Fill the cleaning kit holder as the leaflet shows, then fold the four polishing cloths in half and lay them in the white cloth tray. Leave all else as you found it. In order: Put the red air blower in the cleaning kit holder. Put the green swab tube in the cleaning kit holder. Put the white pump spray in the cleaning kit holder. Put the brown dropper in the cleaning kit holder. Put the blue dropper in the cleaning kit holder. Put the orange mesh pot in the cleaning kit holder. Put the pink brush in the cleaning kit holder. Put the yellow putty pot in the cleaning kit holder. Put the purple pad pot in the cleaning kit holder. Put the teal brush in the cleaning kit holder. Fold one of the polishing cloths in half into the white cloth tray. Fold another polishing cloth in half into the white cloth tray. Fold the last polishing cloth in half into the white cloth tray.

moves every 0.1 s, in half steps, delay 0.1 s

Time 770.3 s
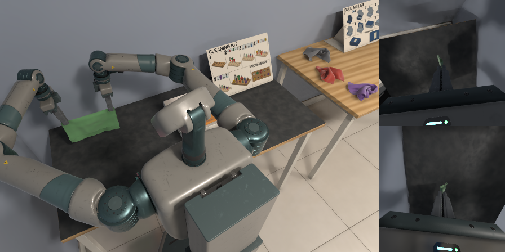C548 R401701466491600499539502408003e491649473 L353701446507600505461498592002e348647358

R582498539504500500500 L584498537504498502500
R589498543504500500500 L588496541
R595498545504500502500 L595496543506498502500
R601498548504498502500 L601496546506500502500
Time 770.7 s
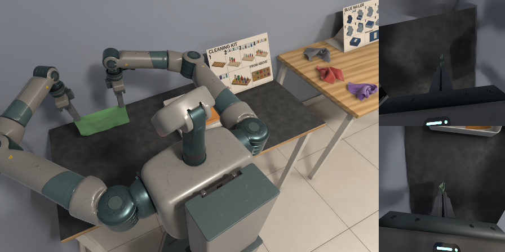C548 R413701472491600501539505408003e501650479 L364701451506600507460496592002e349647362

R605498550504498502500 L607498548506500502500
R609498552504498502500 L611498552506500502500
R613498554504500502500 L613498554506500502500e538492568
R617498556504500502500 L617498554506498502500
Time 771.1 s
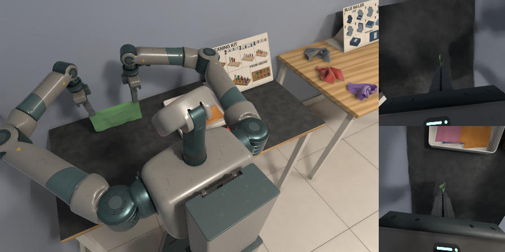C548 R431701481489599504540508409003e522651487 L383701460505599510460493591002e355646373

R619498557504500502500 L619496555506498502500
R619498557506498502500 L621496555506498502500
R619498557 L621498557506500502500
R621498557506498500500 L621498557506500502500
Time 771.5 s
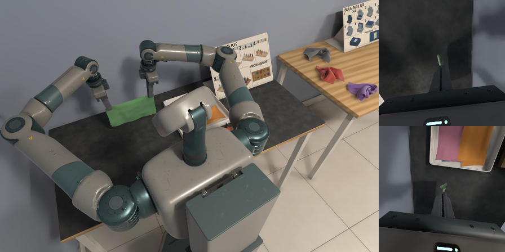C548 R447701489487599506540511409003e536652490 L399701468504599513459490591002e360644381

R622498559506500502500 L621498557508500502500
R621498557506498502500 L621498555508498502500
R619498557506498502500 L619498555508498504500
R617498556 L617498554
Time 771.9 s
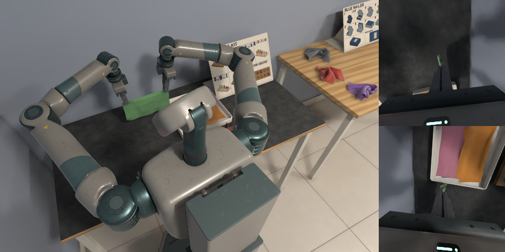C548 R466701499486599509541514410003e556654491 L418701477502599516459486590002e370643393

R613498556506500502500 L615498554506500502500
R611498554 L613498552506500502500
R607498552506500502500 L609498550506498502500
R603498550506498502500 L605498546506498502500e585490557
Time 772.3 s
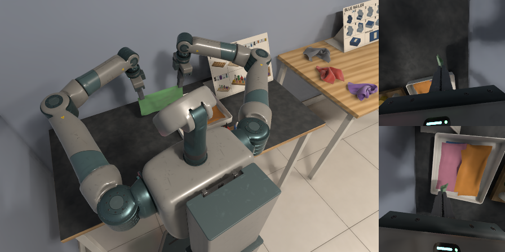C548 R484701508485598512541517410003e574656489 L437701486501598518459484590002e383643405

R599498547 L599498545506498502500
R593498545506498502500 L593498543506500502500
R588496541 L588498541506500502500
R582496539506500502500 L582498537506500502500
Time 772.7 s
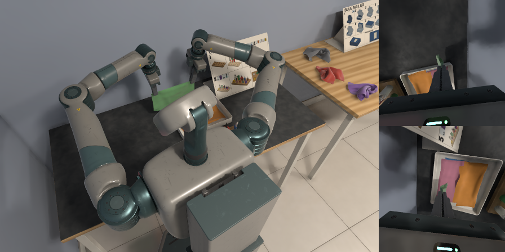C548 R500701516484598514542520411003e588657484 L452701494500598521458481589002e396641414

R576496536 L576498534506500502500
R568498532 L570498530506498502500
R562498529504500500500 L562498529
R555498525 L555498525504500502500
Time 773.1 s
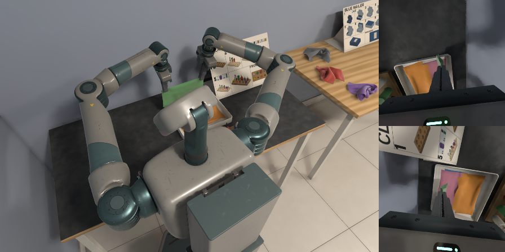C548 R512701522483597516542522412003e598658480 L465701500499597523458478588002e408641419

R547498521504500500500 L547496521
R539496518 L539496516
R531496512502500502500 L531496512
R523496509 L522498507504500500500
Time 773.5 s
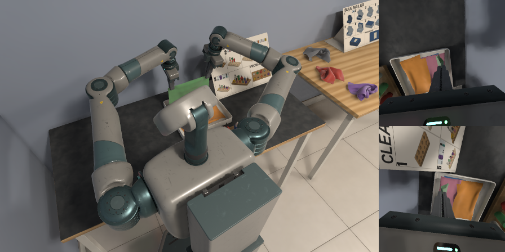C548 R520701526483597518542523412003e604658477 L472701503498597524459477588002e417640422

R514496505 L514498505
hold
hold
R500498498
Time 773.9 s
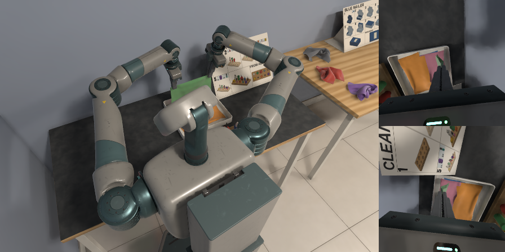C548 R522701527482597518542524412003e606658476 L475701505498597526458476588002e419641423

hold
hold
hold
hold
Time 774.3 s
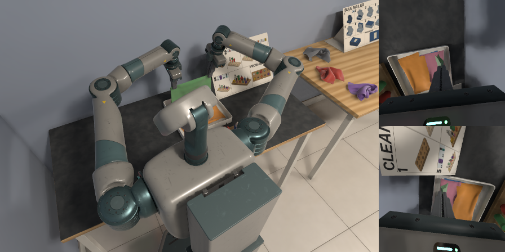C548 R522701527482597518542524412003e606659476 L475701505498597526458476588002e419641423

R496496496 L498498494
L496498494
hold
hold
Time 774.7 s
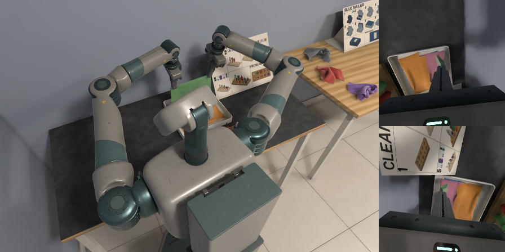C548 R522701527482597518541524412003e606659476 L474701504498597526458476588002e419641423

hold
hold
hold
hold
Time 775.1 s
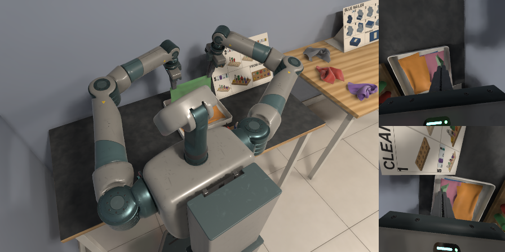C548 R522701527482597518542524412003e606658476 L474701504498597526458476588002e419641423

hold
hold
hold
R498502496 L500502496
R498506496 L500506496
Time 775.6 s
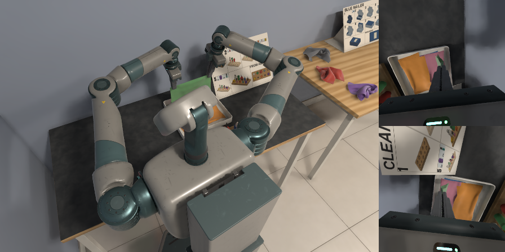C548 R522701527482597518542524412003e606658476 L474701504498597526458476588002e419641423

R498514496 L500516496
R498522496 L498522496
R500532494 L498532494
R500540494 L496538494
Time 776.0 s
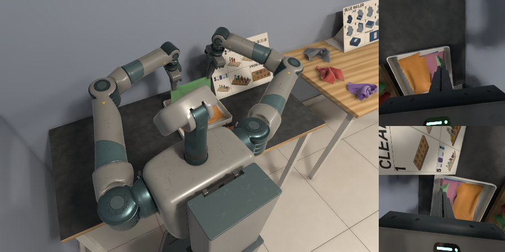C548 R521705527482597518542524412003e606660476 L474705504498597526458476588002e418642423

R500544492e510510495 L498544492
R501544488 L501546488
R505542480 L505542480
R509538473 L509538473
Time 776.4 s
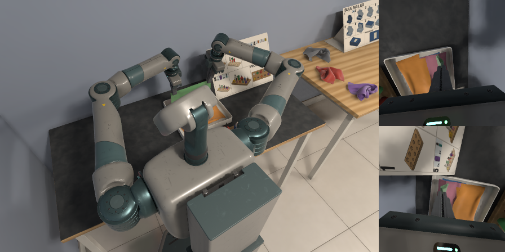C548 R522712526482597518542524412003e608661475 L474712503498597526458476588002e417646423

R512534467502500502500 L512534467
R514532465 L514532465
R516530463 L516530463
R516530463 L516530463500500502500
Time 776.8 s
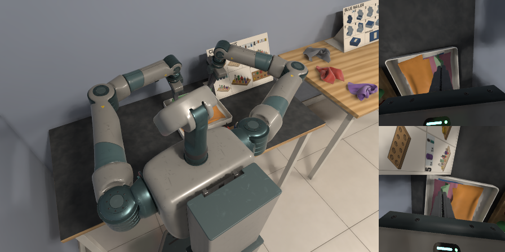C548 R524718521482596519541525412003e612663472 L476718498498597526458476588002e415649423

R516530463 L516530463
R516530465 L514532463
R516530463 L514532463
R516530463502500500500 L514532463502500500500
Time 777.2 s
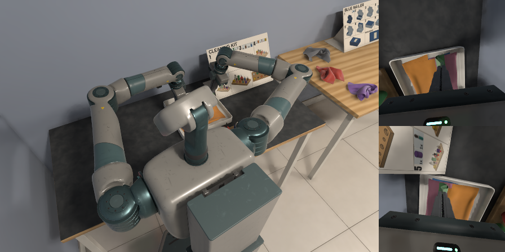C548 R526722516482596519541525412003e615664469 L479722494497597526459475588002e414650423

R514530463 L516532463
R514532465 L516532465
R514532465 L516532465
R514532465 L514532465
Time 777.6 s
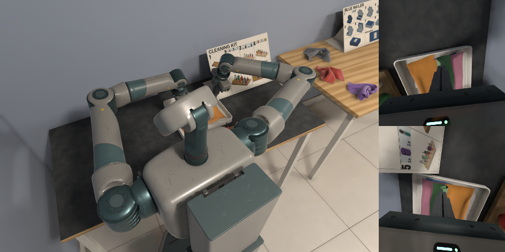C548 R528727511482596520541526413003e619665466 L481728488497596527459474587002e413653423

R516532465 L514532465
R516532465502500502500 L514532465502500500500
R514532465 L514534465
R514534465 L514534465
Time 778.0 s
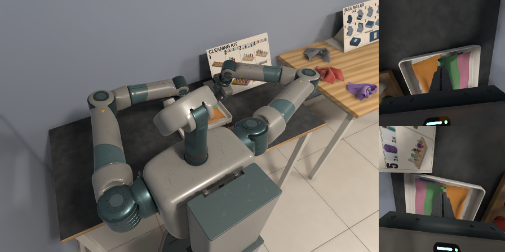C548 R531734505481596520541527413003e623666462 L484734483497596527459474587002e412656423

R514532467 L514534465
R514532467 L514532467
R514528469 L512530469
R513524473 L511524473502500502500
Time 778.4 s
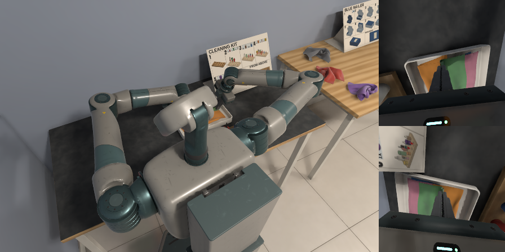C548 R533738501481596521541527413003e626666460 L486739478497596528459474587002e412659423

R509518477 L509518477
R505512486 L505512484
R503508490
hold
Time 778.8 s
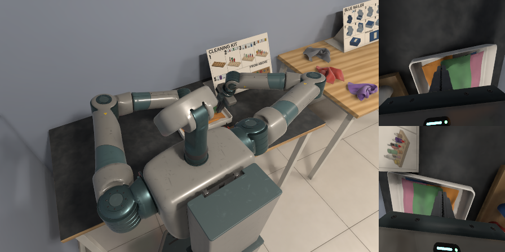C548 R535742498481596521541527413003e627667458 L487742475496596528459472587002e413660423

R500500496502500500500 L500500496
hold
hold
hold
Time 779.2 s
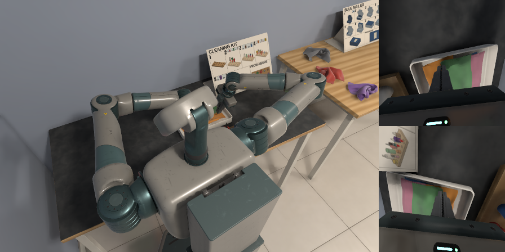C548 R535742498481596521541527413003e628667458 L487742475496596528459473587002e413661423

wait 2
R500496498500500500514 L500496498500500500514
R500494498500500500516 L500496498500500500516
R500494496 L500494496
R500494496500500500504 L500494496500500500504
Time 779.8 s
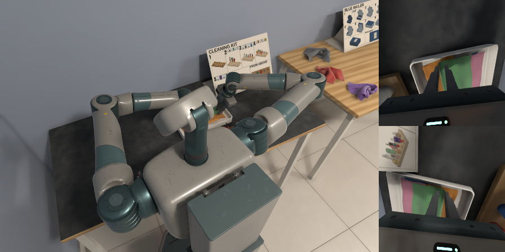C548 R535742498481596521541527413019e628667458 L487742475496596528459473587018e413661423

R500492496 L500492496
R500490496 L500490496
R502486494 L502488496
R502482494500500500506 L502484494500500500506
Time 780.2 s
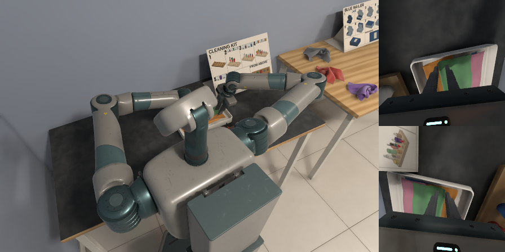C548 R535741497481596521541527413023e628666457 L487741475496596528459473587022e413660423

R503474490 L504474492
R503462488500500500506 L503462488500500500506
R505448486 L505446486
R507434484498500500508 L505434482498500498508
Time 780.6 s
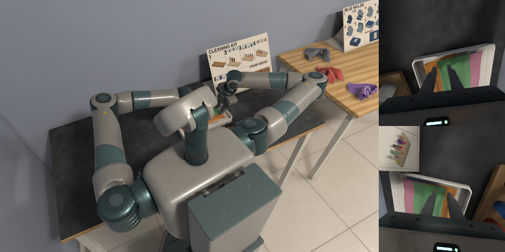C548 R535738497481596521541527413035e629666457 L488738474496596528459473587034e413658423

R509420481496500498500 L505420480
R511408481494500496508 L505408478494500496508
R511402481492500494500 L505402478492500496500
R513400483490500495510 L503400478490500495510
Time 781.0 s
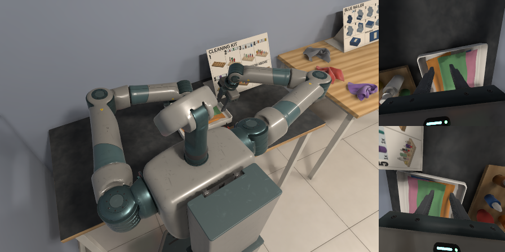C548 R537725494482596519541525412051e630662456 L489725471497596526458475587050e412649422

R513402485490500495500 L501402478488500495500
R511406487488498495510 L499406480488500495510
R511410487488498493500e481478519 L499410482488500495500e502472496
R509416487488500493500 L499416484488500495500e500460492
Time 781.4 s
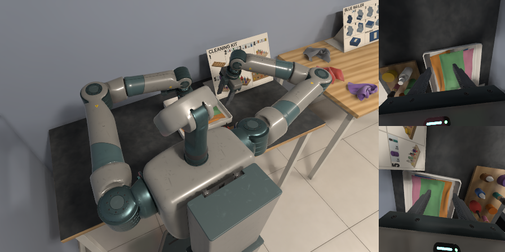C548 R539711492484598514542520411071e629661457 L489712468500598521458481589070e411643421

R509424489490500495500 L499424484490500495500
R507434490492500494500 L497434486492500496500
R508450492494500496500 L499450488494500496500
R504462494494500496500 L499464490
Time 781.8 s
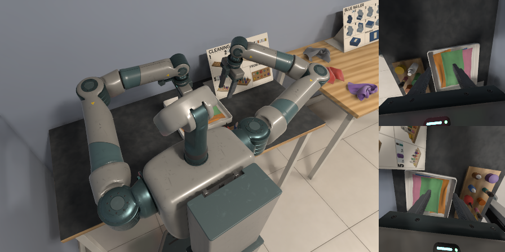C548 R540699491487599508543513411071e626657459 L489699466503599515457487590070e410637420

L500480494496500498500
hold
R500494498500500500500
hold
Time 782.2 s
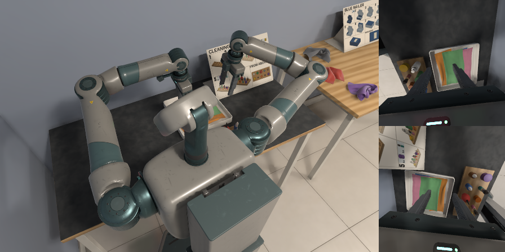C548 R541695490488599505543510410071e625656461 L489695466504599513457490590070e410635419

hold
R500498496
hold
hold
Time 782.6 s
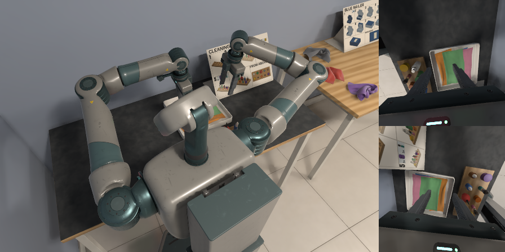C548 R541695491488599506543510410071e625656461 L489695466504599513457490590070e411635419

hold
hold
hold
hold
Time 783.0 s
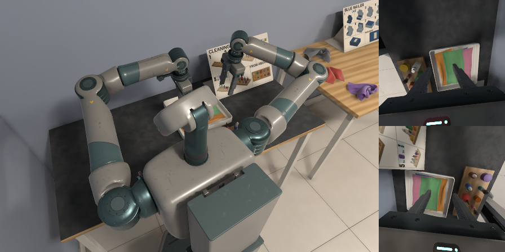C548 R541695490488599506543510410071e625656461 L489695466504599513457490590070e411635419

hold
hold
hold
hold
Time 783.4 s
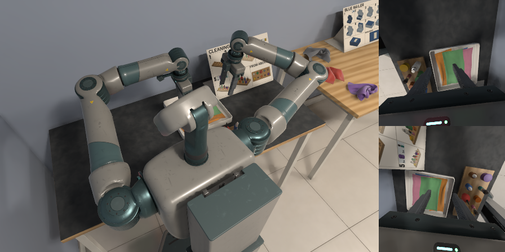C548 R541695490488599506543510410071e625656461 L489695466504599513457490590070e411635419

done
